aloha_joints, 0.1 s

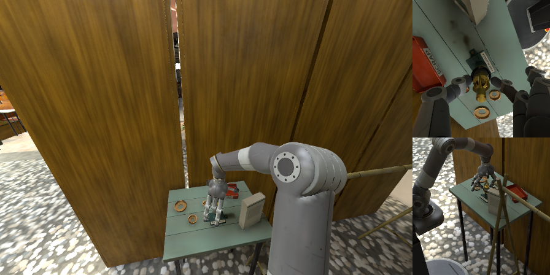R joints 37 25 44 110 -38 63 -148, 555 -1 118, 0 1 -100, -85 53 1, 41, tips 0 -33 176, 30 101 173, 0 31 178, -30 100 174. Torso joints 752. Base. Camera 31 142 776, 90 -14 -42, -15 -99 0
[0.642, 0.437, 0.769, 1.914, -0.660, 1.100, -2.587, 0.27, 0.000, -0.033, 0.176, 0.030, 0.101, 0.173, 0.000, 0.031, 0.178, -0.030, 0.100, 0.174, 0.752, 0.000, 0.000, 0.000]

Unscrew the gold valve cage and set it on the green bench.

[0.566, 0.408, 0.675, 1.914, -0.607, 1.088, -2.177, 0.30, 0.000, -0.036, 0.176, 0.030, 0.119, 0.162, 0.000, 0.033, 0.178, -0.030, 0.116, 0.164, 0.752, 0.000, 0.000, 0.000]
